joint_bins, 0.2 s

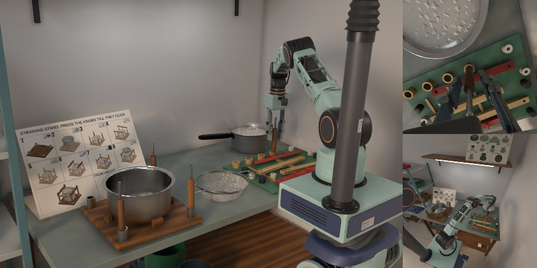R joints 22 59 -16 58 15 65 -28, 601 -318 961, 0 0 -100, -14 -99 0, 40. Torso joints 424. Base. Camera -655 961 1551, 77 -55 -32, -58 -82 1

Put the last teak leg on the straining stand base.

128 128 128 128 128 128 128 2 128 128 128 128
